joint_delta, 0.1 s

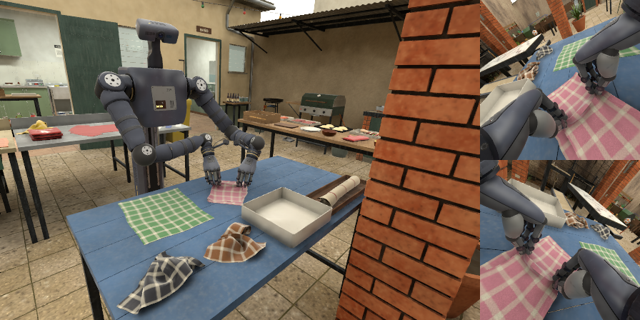R joints 39 -2 -86 93 -1 -107 117, 413 97 43, 14 13 -98, 85 -53 5, 0, tips 15 39 125, 21 52 126, 5 51 124, -11 45 119, -27 49 109. L joints 22 33 -27 90 72 -72 -42, 491 167 42, -13 -12 -98, -44 90 -5, 0, tips 15 -41 125, 22 -52 126, 5 -50 124, -13 -47 122, -27 -49 109. Torso joints 763. Base. Camera 1220 -620 529, -65 69 -32, 72 69 4

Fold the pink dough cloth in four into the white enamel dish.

R506498505510506483492500t506541476i497474487m500491496r500500500l500500500 L506504502506505490504500t506460477i496526488m500509495r500499500l500499500 B500500500
